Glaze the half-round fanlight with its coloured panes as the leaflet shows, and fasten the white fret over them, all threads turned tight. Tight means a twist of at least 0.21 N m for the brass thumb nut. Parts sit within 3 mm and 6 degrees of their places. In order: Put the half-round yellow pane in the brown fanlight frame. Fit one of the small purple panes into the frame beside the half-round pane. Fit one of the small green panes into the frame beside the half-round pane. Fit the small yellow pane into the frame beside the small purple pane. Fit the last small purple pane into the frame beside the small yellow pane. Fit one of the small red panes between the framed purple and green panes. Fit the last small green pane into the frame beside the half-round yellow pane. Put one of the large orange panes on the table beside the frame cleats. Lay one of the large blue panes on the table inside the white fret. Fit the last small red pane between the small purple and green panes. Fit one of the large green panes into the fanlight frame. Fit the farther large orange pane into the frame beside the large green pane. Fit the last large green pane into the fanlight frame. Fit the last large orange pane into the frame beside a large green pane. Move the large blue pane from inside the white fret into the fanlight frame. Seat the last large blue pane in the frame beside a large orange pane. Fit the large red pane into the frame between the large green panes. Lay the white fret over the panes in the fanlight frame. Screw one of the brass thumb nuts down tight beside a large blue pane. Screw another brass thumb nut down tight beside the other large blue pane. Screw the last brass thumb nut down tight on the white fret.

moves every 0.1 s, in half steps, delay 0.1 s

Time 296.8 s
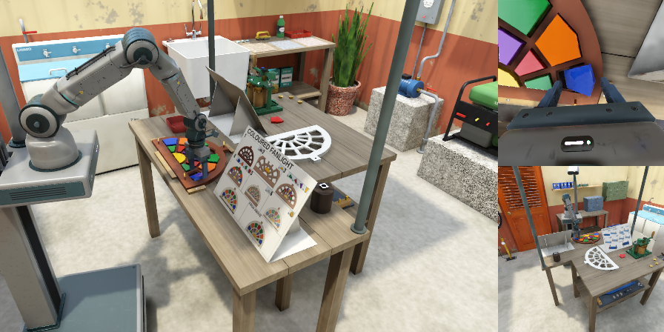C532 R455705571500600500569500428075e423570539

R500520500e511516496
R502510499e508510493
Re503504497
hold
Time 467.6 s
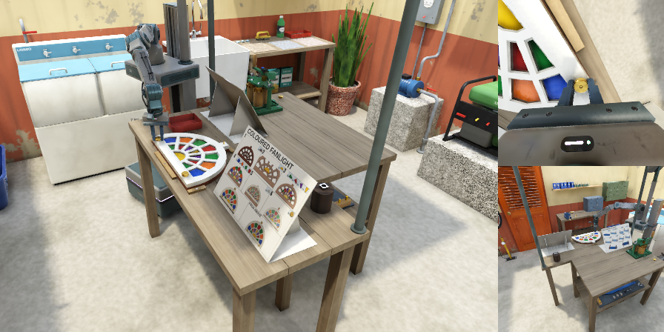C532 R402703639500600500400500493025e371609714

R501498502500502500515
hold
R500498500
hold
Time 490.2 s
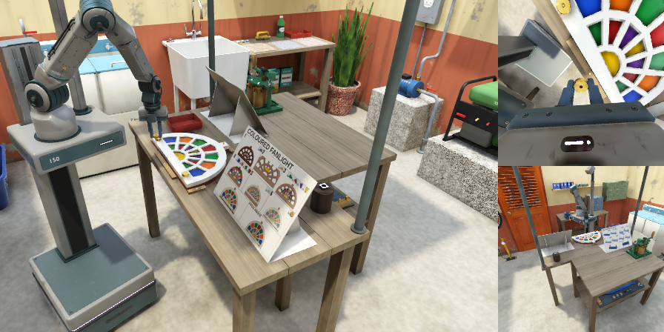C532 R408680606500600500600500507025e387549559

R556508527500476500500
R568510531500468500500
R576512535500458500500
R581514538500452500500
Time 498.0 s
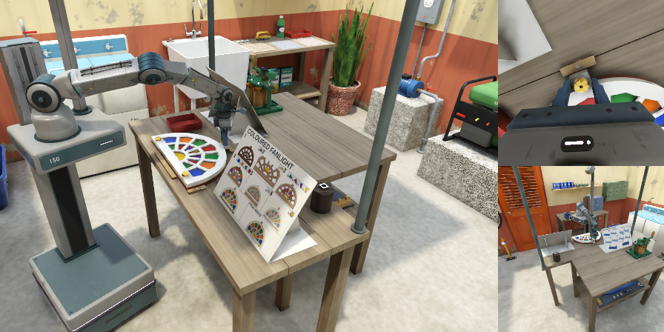C532 R478701635500600500545500411040e416601587

R498502501501374502500e508520477
R498500499501374502500
R499500498500374500500
R500500500498374501500
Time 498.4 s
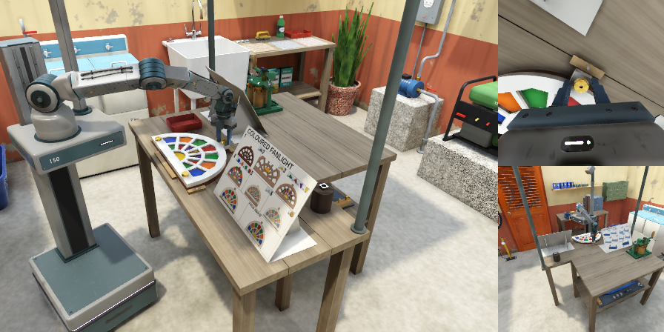C532 R478701635500600500598500478040e418605583

R498502501498374501500
R499500498500374500500e507518481
R499498496500372500500
R499500498501372502500
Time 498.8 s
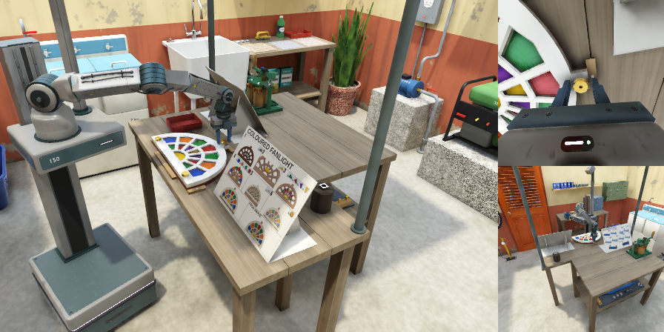C532 R478701635500600500585500553040e418607581

R500500500498374501500
R500500500498382501500
R500500500500422500500e503516491
hold
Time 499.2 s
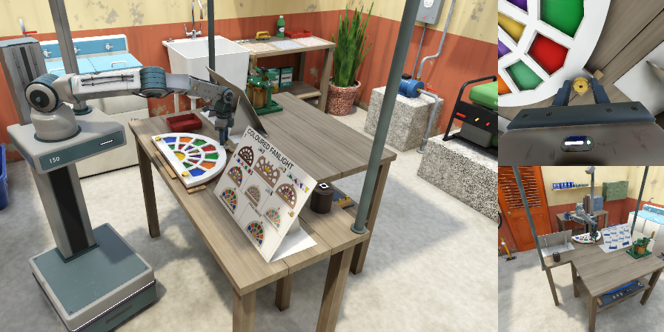C532 R478701635500600500513500599040e419611578

hold
hold
R500498500500550500474
R500500500500598500500
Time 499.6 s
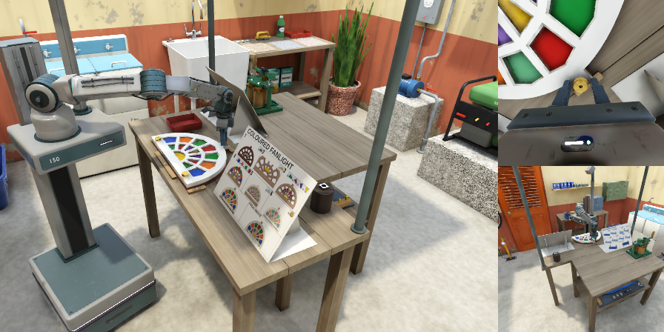C532 R478701635500600500513500599040e419611578

R500498500501624498500
R498498501501626498500
R499498502500628500500
R501498502500628500500e496488514
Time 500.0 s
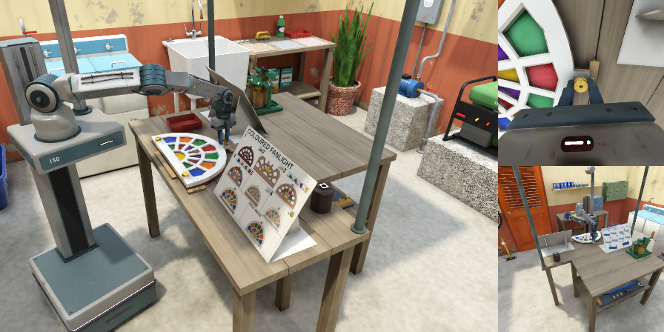C532 R478702635500600500589500545025e418607581

R501498502501626498500
R501498502501626498500
R501498502501626498500
R501498502501626498500e496486516
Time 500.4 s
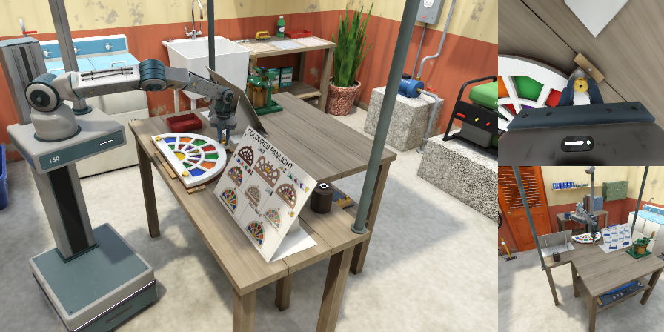C532 R478702635499600500591500459025e417604584

R501498502501626498500
R501498502499628498500
R501498504499628498500
R501498504501626498500
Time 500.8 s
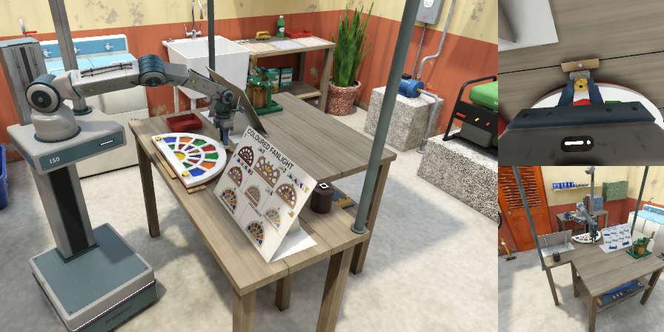C532 R478702635499600500536500407025e417602587

R501498504501626498500e493484517
R501496504499626498500
R501496504499626498500
R501496504501626498500
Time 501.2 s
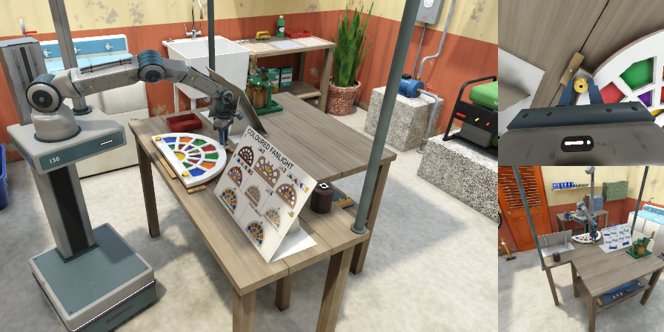C532 R478702635499600500450499413025e415599591

R501496504501626498500
R501496504501610498515
R501496504499528498500
R501496504499438498500e505504484
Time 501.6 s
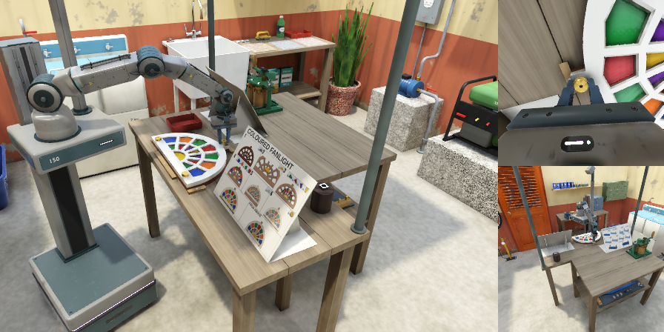C532 R478701636500600500405500470040e413597597

R499502498500386500500
R499502496500374500500
R499500496498372501500
R499500498498374501500
